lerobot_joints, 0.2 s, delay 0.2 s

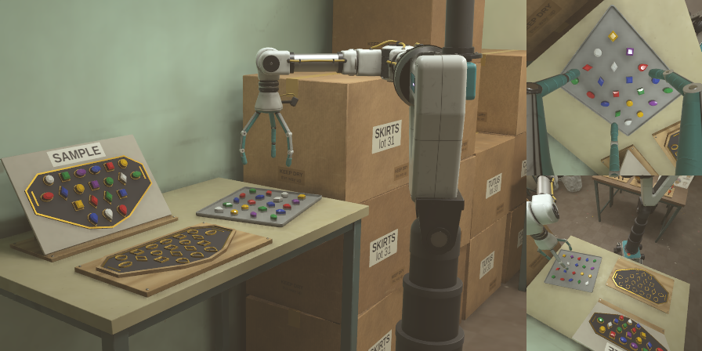R joints 82 89 -81 101 90 -90 -75, 432 -615 140, 0 0 -100, 5 100 0, 136, tips 0 -74 200, 64 37 200, -64 37 200. Torso joints 387. Base. Camera 156 1377 569, 14 -96 -23, -99 -15 0
{"j1.pos": 82.4, "j2.pos": 89.2, "j3.pos": -81.2, "j4.pos": 101.2, "j5.pos": 89.8, "j6.pos": -90.2, "j7.pos": -75.0, "grip.pos": 78, "thumb_x.pos": 0.0, "thumb_y.pos": -74.0, "thumb_z.pos": 199.7, "index_x.pos": 64.1, "index_y.pos": 37.5, "index_z.pos": 199.8, "middle_x.pos": -64.1, "middle_y.pos": 37.5, "middle_z.pos": 199.8, "t1.pos": 386.8, "forward.pos": 0.0, "left.pos": 0.0, "turn_left.pos": 0.0}

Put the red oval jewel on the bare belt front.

{"j1.pos": 79.9, "j2.pos": 83.1, "j3.pos": -82.4, "j4.pos": 91.1, "j5.pos": 88.3, "j6.pos": -86.1, "j7.pos": -75.6, "grip.pos": 59, "thumb_x.pos": 0.0, "thumb_y.pos": -55.8, "thumb_z.pos": 199.8, "index_x.pos": 48.5, "index_y.pos": 28.1, "index_z.pos": 199.8, "middle_x.pos": -48.5, "middle_y.pos": 28.1, "middle_z.pos": 199.8, "t1.pos": 386.8, "forward.pos": 0.0, "left.pos": -0.1, "turn_left.pos": 0.0}
